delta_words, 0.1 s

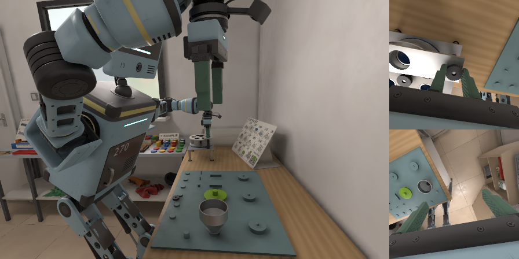R 31 24 363, 0 100 0, -29 0 -96, 110. L 80 331 1313, 0 100 0, -12 0 -99, 30. Base. Camera 517, -1 21 98, 100 4 0

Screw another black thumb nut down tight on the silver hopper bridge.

R right 0 L up 2 cw 1 close 10 B500500500
